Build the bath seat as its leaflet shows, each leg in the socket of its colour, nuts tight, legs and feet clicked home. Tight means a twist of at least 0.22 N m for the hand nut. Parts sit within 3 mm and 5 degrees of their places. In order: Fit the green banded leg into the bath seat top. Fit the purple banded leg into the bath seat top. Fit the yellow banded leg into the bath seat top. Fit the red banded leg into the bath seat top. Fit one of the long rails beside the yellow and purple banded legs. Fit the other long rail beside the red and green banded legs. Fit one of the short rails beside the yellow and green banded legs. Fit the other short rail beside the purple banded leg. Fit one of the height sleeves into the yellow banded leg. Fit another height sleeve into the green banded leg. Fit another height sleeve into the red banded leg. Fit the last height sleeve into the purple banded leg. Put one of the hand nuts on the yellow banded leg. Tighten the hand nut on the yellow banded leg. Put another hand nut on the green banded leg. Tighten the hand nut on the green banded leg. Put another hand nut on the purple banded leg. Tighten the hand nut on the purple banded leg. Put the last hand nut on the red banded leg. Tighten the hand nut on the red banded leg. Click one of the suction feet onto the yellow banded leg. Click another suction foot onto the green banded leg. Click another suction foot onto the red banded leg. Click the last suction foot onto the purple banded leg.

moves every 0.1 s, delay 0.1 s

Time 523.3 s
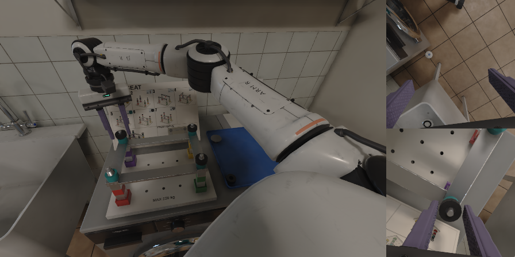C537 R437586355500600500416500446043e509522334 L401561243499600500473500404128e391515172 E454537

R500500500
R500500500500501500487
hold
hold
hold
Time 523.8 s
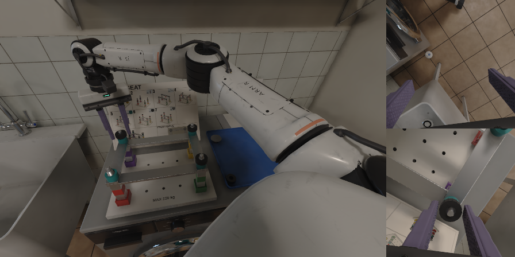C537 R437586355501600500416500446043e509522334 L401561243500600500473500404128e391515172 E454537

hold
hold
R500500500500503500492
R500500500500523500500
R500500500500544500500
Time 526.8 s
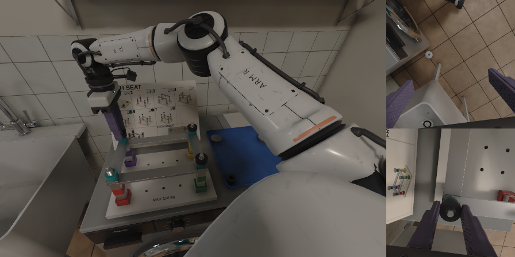C537 R437586355500600500498500400036e507510328 L401560243500600500473500404128e391515172 E454537

R500500500500511500500
hold
hold
R500500500500500500510
R500500500500500500507
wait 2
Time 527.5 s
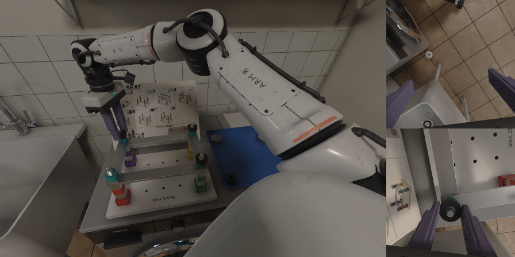C537 R437586355500600500488500401046e507510328 L401560243499600500473500404128e391515172 E454537

R500500500500496500500
R500500500500478500500
R500500500500459500500
R500500500500450500500
R500500500500448500500
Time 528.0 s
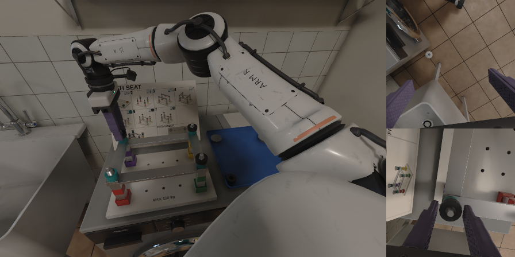C537 R437586355500600500539500408043e508512329 L401560243499600500473500404128e391515172 E454537

R500500500500448500500
R500500500500449500500
R500500500500449500500
R500500500500448500500e501501501
R500500500500448500500
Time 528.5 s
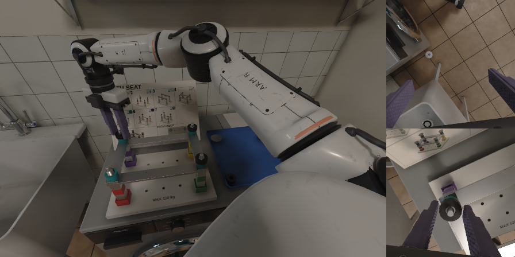C537 R438586355500600500598500481043e508514331 L401561243499600500473500404128e391515172 E454537

R500500500500448500500
R500500500500448501500
R500500500500449501500
R500500500500449500500
R500500500500448500500
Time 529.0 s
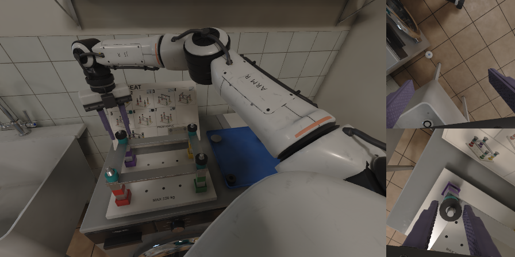C537 R437586355500600500571500571043e509517332 L401561243499600500473500404128e391515172 E454537

R500500500500448500500
R500501501500448500500
R500500500500448500500
R500500500500449500500
R500500500500449500500e500500500
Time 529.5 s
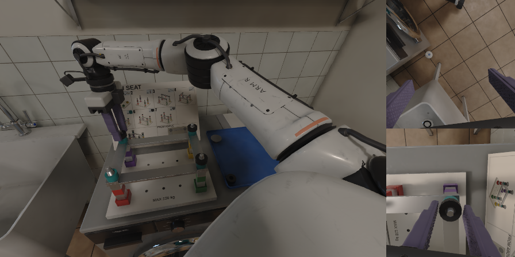C537 R437586355500600500480500598043e509519333 L401561243500600500473500404128e391515172 E454537

R500500500500448500500
R500500500500448500500
R500501500500448500500
R500500500500448500500
R500500500500448500500
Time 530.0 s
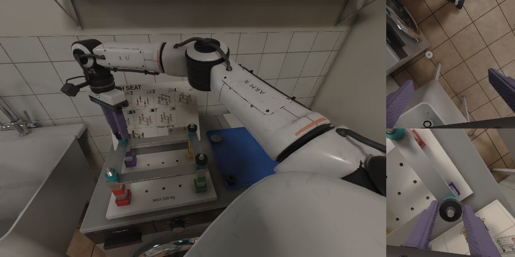C537 R437586355500600500407500538043e509521334 L401561243500600500473500404128e391515172 E454537

R500500500500449500500
R500500500500449500500
R500500500500448500500
R500500500500452500500
R500500500500470500500
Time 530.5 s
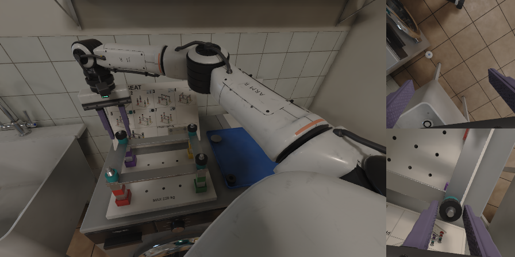C537 R437586355500600500416500446043e510523334 L401561243500600500473500404128e391515172 E454537

hold
hold
R500500500500500500500
hold
R500500500500500500487
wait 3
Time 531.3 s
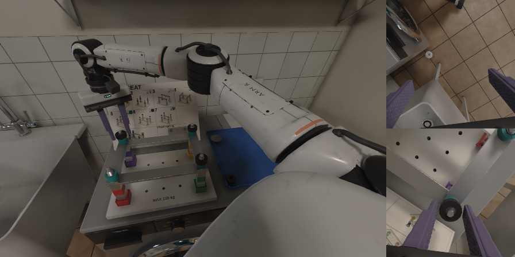C537 R437586355500600500421500438042e510523334 L401561243499600500473500404128e391515172 E454537

hold
hold
R500500500500504500492
R500500500500522500500e500494498
R500500500500542500500
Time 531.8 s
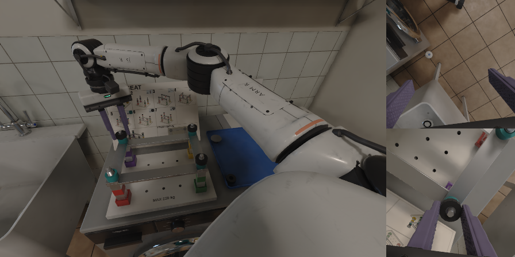C537 R437586355500600500413500450036e510522334 L401561243499600500473500404128e391515172 E454537

R500500500500551500500
R500500500500553500500
R500500500500553500500
R500500500500553500500
R500500500500553500500
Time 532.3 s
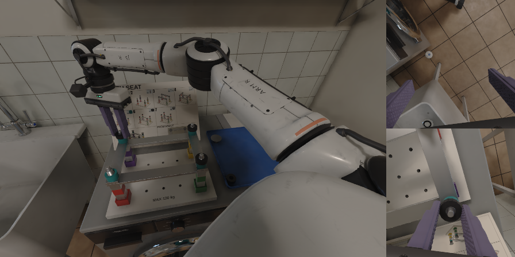C537 R437586355500600500411500545036e510520333 L401560243499600500473500404128e391515172 E454537

R500500500500553500500
R500500500500553500500
R500500500500553500500
R500500500500553500500
R500500500500553500500e499494498
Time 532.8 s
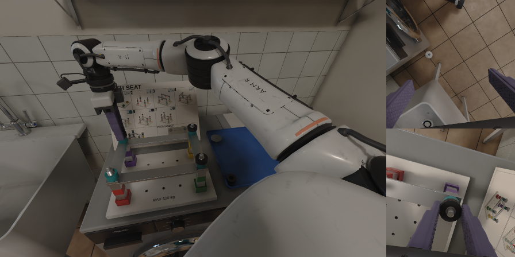C537 R437586355500600500490500599036e509519333 L401561243499600500473500404128e391515172 E454537

R500500500500553500500
R500500500500553500500
R500500500500553500500
R500500500500553500500
R500500500500553500500
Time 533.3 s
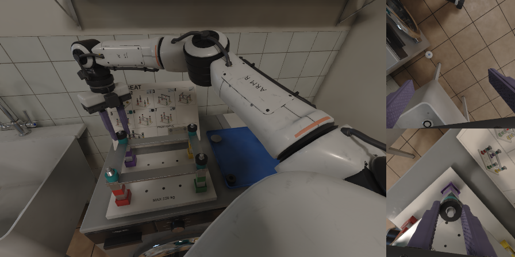C537 R437586355500600500578500562036e509517332 L401561243499600500473500404128e391515172 E454537

R500500500500553500500
R500500500500553500500e499493496
R500500500500553500500
R500500500500553500500
R500500500500553500500
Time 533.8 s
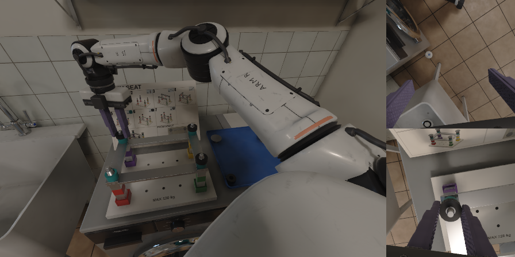C537 R437586355500600500594500467036e508514331 L401561243500600500473500404128e391515172 E454537

R500500500500553500500
R500500500500553500500
R500500500500553500500
R500500500500550500500
R500500500500537500500
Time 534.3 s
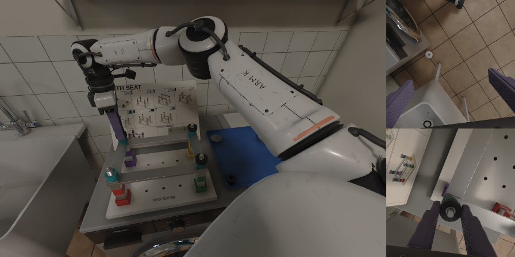C537 R437586355500600500525500403036e508512329 L401561243499600500473500404128e391515172 E454537

R500500500500524500500
R500500500500517500500
R500500500500515500500
R500500500500515500500e499495497
R500501499500515500500e496489492
